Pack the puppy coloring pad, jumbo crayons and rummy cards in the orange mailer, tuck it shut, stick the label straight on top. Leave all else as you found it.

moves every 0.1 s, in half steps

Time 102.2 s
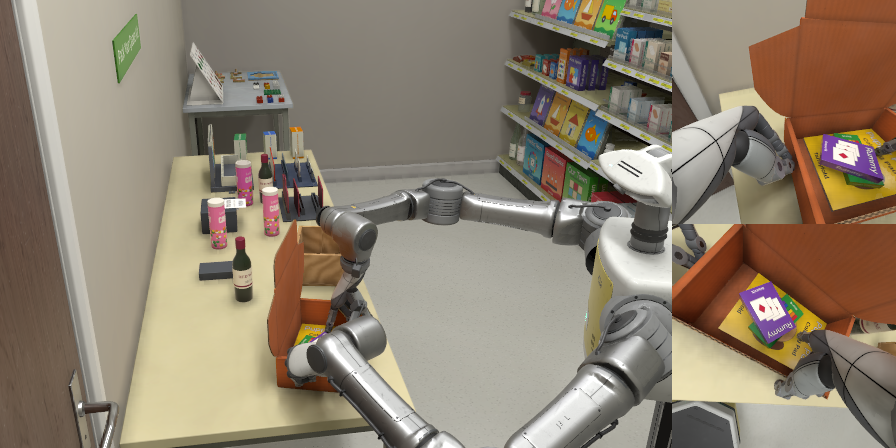C524 R517709585557582493422556526036t518549633i522654606m507548573r489544565e566659648 L487709541508582557600494494000t517457634i518444636m507453573r489455565e557690442

R503504494
R503504490i507502497
R501504486i507502497
R500504484i507502497
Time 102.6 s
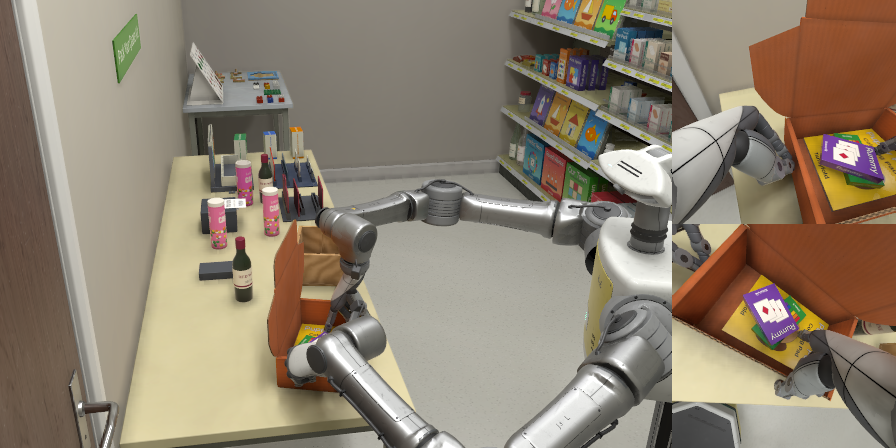C524 R517710583557582493422557526037t518549633i523656604m507548573r489544565e566659647 L487709541508582557600494494000t517457634i518444636m507453573r489455565e557690442

R500504482
R502504484
R503504488i507502497
R505504492496498496500i507502497
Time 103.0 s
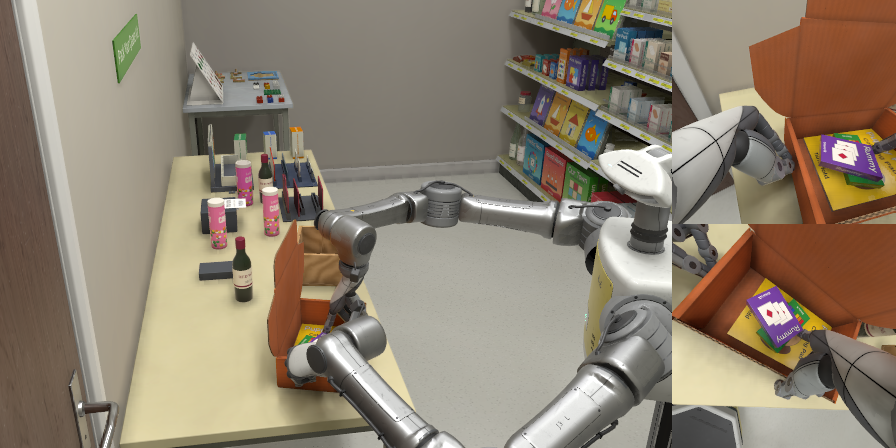C524 R516710581557582493422557526037t518549633i524657602m507548573r489544565e565659644 L487709541508582557600494494000t517457634i518444636m507453573r489455565e557690442

hold
Ri507502497
Ri507502497
R504500502t496478501i496474524m500499507r500499507 Lt500499500i500501500m500500501r500500501
R505496513i492448534 Lt499508500i499491501m500500503r500501503
